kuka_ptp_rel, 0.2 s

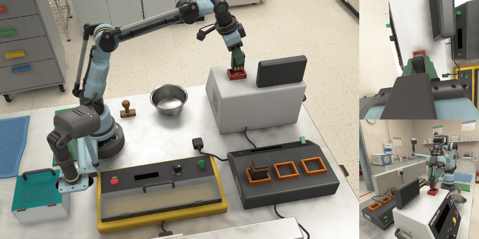R joints -5 22 80 -2 70 5, 510 39 283, 34 0 -94, 1 -100 0, 30. Camera 187 -944 1046, 8 69 -72, 99 -16 -5

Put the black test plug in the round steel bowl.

PTP_REL {A1 -1.04, A2 -3.33, A3 -1.86, A4 -0.40, A5 0.28, A6 1.37}
GRIP(0.0)
